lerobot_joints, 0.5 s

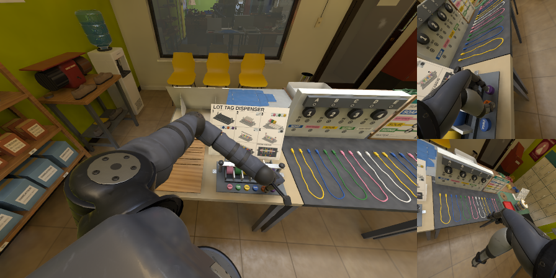R joints 110 54 -73 103 -99 96 -133, 532 -255 505, 0 0 -100, 100 0 0, 96, tips 15 -12 123, 21 106 124, 4 106 125, -13 107 122, -28 104 102. L joints 69 31 -105 100 26 -56 79, 524 64 39, 0 1 -100, -96 28 0, 18, tips 15 -23 124, 15 -70 125, 6 -43 74, -10 -41 66, -21 -39 59. Torso joints 765. Base. Head 46 45. Camera 107 58 678, 49 50 -71, 72 -70 0
{"right_j1.pos": 110.3, "right_j2.pos": 54.3, "right_j3.pos": -72.8, "right_j4.pos": 102.9, "right_j5.pos": -98.7, "right_j6.pos": 95.5, "right_j7.pos": -133.2, "right_grip.pos": 100, "right_thumb_x.pos": 15.0, "right_thumb_y.pos": -12.0, "right_thumb_z.pos": 123.1, "right_index_x.pos": 21.1, "right_index_y.pos": 105.7, "right_index_z.pos": 124.2, "right_middle_x.pos": 3.9, "right_middle_y.pos": 106.3, "right_middle_z.pos": 125.3, "right_ring_x.pos": -12.5, "right_ring_y.pos": 106.7, "right_ring_z.pos": 121.6, "right_little_x.pos": -28.1, "right_little_y.pos": 104.4, "right_little_z.pos": 102.2, "left_j1.pos": 68.5, "left_j2.pos": 31.3, "left_j3.pos": -105.0, "left_j4.pos": 100.2, "left_j5.pos": 26.2, "left_j6.pos": -55.6, "left_j7.pos": 79.1, "left_grip.pos": 19, "left_thumb_x.pos": 14.6, "left_thumb_y.pos": -23.5, "left_thumb_z.pos": 124.3, "left_index_x.pos": 15.0, "left_index_y.pos": -70.0, "left_index_z.pos": 125.2, "left_middle_x.pos": 6.1, "left_middle_y.pos": -43.0, "left_middle_z.pos": 74.1, "left_ring_x.pos": -9.7, "left_ring_y.pos": -40.6, "left_ring_z.pos": 65.6, "left_little_x.pos": -21.5, "left_little_y.pos": -39.3, "left_little_z.pos": 59.0, "t1.pos": 764.9, "forward.pos": 0.0, "left.pos": 0.0, "turn_left.pos": 0.0, "pan.pos": 45.9, "tilt.pos": 45.5}

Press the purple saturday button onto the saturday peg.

{"right_j1.pos": 110.2, "right_j2.pos": 54.2, "right_j3.pos": -72.9, "right_j4.pos": 102.6, "right_j5.pos": -98.7, "right_j6.pos": 95.5, "right_j7.pos": -133.3, "right_grip.pos": 100, "right_thumb_x.pos": 14.9, "right_thumb_y.pos": -12.0, "right_thumb_z.pos": 123.1, "right_index_x.pos": 21.1, "right_index_y.pos": 105.6, "right_index_z.pos": 124.2, "right_middle_x.pos": 3.9, "right_middle_y.pos": 106.3, "right_middle_z.pos": 125.3, "right_ring_x.pos": -12.6, "right_ring_y.pos": 106.7, "right_ring_z.pos": 121.6, "right_little_x.pos": -28.2, "right_little_y.pos": 104.3, "right_little_z.pos": 102.2, "left_j1.pos": 67.8, "left_j2.pos": 31.0, "left_j3.pos": -105.1, "left_j4.pos": 99.2, "left_j5.pos": 25.8, "left_j6.pos": -55.0, "left_j7.pos": 79.1, "left_grip.pos": 20, "left_thumb_x.pos": 14.7, "left_thumb_y.pos": -24.0, "left_thumb_z.pos": 124.4, "left_index_x.pos": 15.0, "left_index_y.pos": -71.3, "left_index_z.pos": 125.5, "left_middle_x.pos": 6.0, "left_middle_y.pos": -43.2, "left_middle_z.pos": 74.5, "left_ring_x.pos": -9.7, "left_ring_y.pos": -40.6, "left_ring_z.pos": 65.0, "left_little_x.pos": -21.2, "left_little_y.pos": -39.3, "left_little_z.pos": 58.2, "t1.pos": 764.6, "forward.pos": 0.0, "left.pos": 0.0, "turn_left.pos": 0.0, "pan.pos": 45.8, "tilt.pos": 45.5}
